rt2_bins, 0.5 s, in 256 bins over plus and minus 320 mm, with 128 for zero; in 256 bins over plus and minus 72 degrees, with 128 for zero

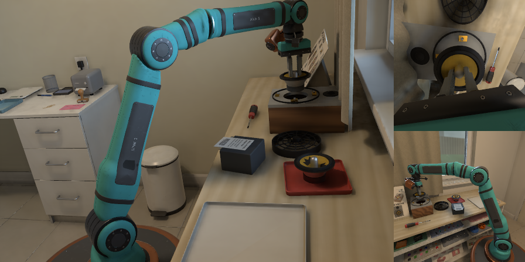R 603 601 210, 0 0 -100, -93 -38 0, 22. Camera 740 -870 641, -33 86 -39, 94 30 -13

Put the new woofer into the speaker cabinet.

0 128 128 107 128 128 128 255
